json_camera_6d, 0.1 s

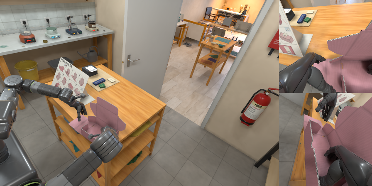R -243 318 1097, -11 78 61, -30 -62 73, 71, tips 15 2 124, 21 88 125, 4 89 125, -13 89 122, -28 91 108. L -411 168 1148, 17 95 25, -6 26 -96, 96, tips 15 12 123, 21 -101 126, 4 -106 125, -13 -107 122, -28 -104 102. Base. Camera 1807, 11 -79 -60
{"right": {"position": [-0.243, 0.318, 1.097], "rotation": [-0.947, 0.104, -0.304, -0.302, -0.615, 0.728], "gripper": 0.071, "thumb": [0.015, 0.002, 0.124], "index": [0.021, 0.088, 0.125], "middle": [0.004, 0.089, 0.125], "ring": [-0.013, 0.089, 0.122], "little": [-0.028, 0.091, 0.108]}, "left": {"position": [-0.411, 0.168, 1.148], "rotation": [0.984, -0.149, -0.100, -0.058, 0.261, -0.964], "gripper": 0.096, "thumb": [0.015, 0.012, 0.123], "index": [0.021, -0.101, 0.126], "middle": [0.004, -0.106, 0.125], "ring": [-0.013, -0.107, 0.122], "little": [-0.028, -0.104, 0.102]}, "base": [0.000, 0.000, 0.000]}

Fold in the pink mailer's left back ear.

{"right": {"position": [-0.244, 0.328, 1.101], "rotation": [-0.946, 0.101, -0.309, -0.303, -0.621, 0.723], "gripper": 0.069, "thumb": [0.015, 0.005, 0.125], "index": [0.021, 0.088, 0.125], "middle": [0.004, 0.088, 0.125], "ring": [-0.013, 0.089, 0.122], "little": [-0.028, 0.091, 0.108]}, "left": {"position": [-0.396, 0.183, 1.157], "rotation": [0.980, -0.175, -0.091, -0.042, 0.262, -0.964], "gripper": 0.096, "thumb": [0.015, 0.012, 0.123], "index": [0.021, -0.105, 0.124], "middle": [0.004, -0.106, 0.125], "ring": [-0.013, -0.107, 0.121], "little": [-0.028, -0.104, 0.102]}, "base": [0.000, 0.000, 0.000]}
